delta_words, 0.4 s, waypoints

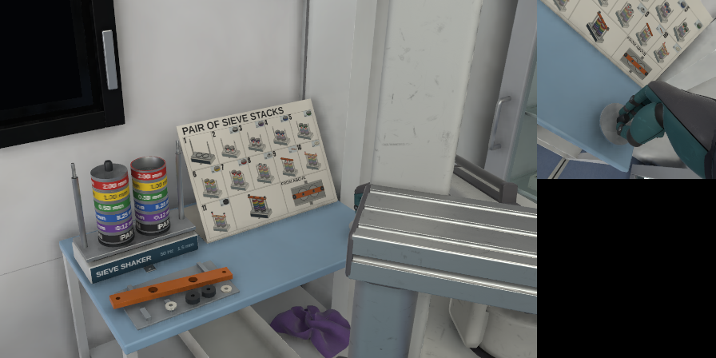R 262 767 1301, 0 100 0, -55 0 84, 11, tips 16 35 121, 23 62 123, 7 60 123, -8 30 73, -16 31 64. Base. Camera 814, 1 45 89, 100 -2 0

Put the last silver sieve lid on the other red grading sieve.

R left 79 up 49 near 22 tipaway 0 close 11t500515494i499492498m499491496r500498494l501499496 B500500500
